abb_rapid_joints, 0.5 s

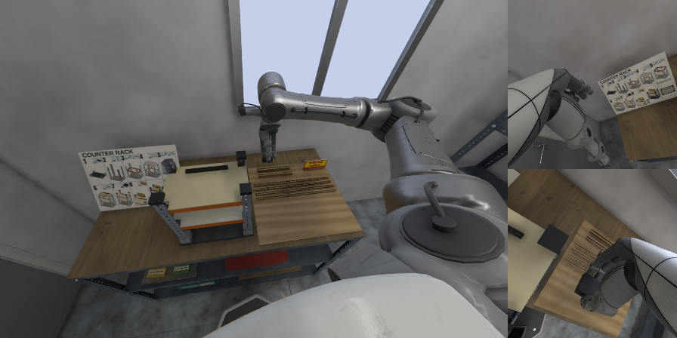R joints 60 66 -51 125 83 -101 88, 528 -251 1176, -52 12 -84, 78 -32 -53, 32, tips 15 26 134, 25 75 135, 7 75 135, -11 69 131. L joints 44 96 -8 120 90 -86 42, 537 442 1433, 0 0 -100, -100 0 0, 104, tips 9 10 133, 25 -112 135, 7 -113 135, -11 -113 131. Torso joints 901. Base. Head -23 47. Camera 129 -30 1599, 63 -26 -73, -39 -92 0
T_ROB_R: MoveAbsJ [59.7,65.7,-51.5,124.7,82.8,-100.7,88.3], vmax, fine, tool0;
T_ROB_R: g_MoveTo 32.1;
T_ROB_R: Set_thumb [14.6,26.4,133.9];
T_ROB_R: Set_index [24.6,74.7,135.3];
T_ROB_R: Set_middle [6.7,74.7,135.3];
T_ROB_R: Set_ring [-11.2,69.5,131.5];
T_ROB_L: MoveAbsJ [43.6,95.5,-8.1,120.5,90.2,-86.5,42.0], vmax, fine, tool0;
T_ROB_L: g_MoveTo 103.7;
T_ROB_L: Set_thumb [8.8,9.9,133.1];
T_ROB_L: Set_index [24.9,-112.5,134.8];
T_ROB_L: Set_middle [6.5,-112.6,135.3];
T_ROB_L: Set_ring [-11.3,-113.2,131.3];
Set_torso [901.2];
Set_base [0.0,0.0,0.0];
Set_head [-22.8,46.9];

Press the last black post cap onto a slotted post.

T_ROB_R: MoveAbsJ [76.0,54.5,-60.5,121.2,79.7,-101.1,98.1], vmax, fine, tool0;
T_ROB_R: g_MoveTo 17.6;
T_ROB_R: Set_thumb [13.6,42.4,129.9];
T_ROB_R: Set_index [24.0,65.9,133.0];
T_ROB_R: Set_middle [6.8,69.0,133.9];
T_ROB_L: MoveAbsJ [43.4,95.6,-8.0,120.5,90.3,-86.3,42.0], vmax, fine, tool0;
Set_base [0.0,0.1,0.0];
Set_head [-22.9,47.0];
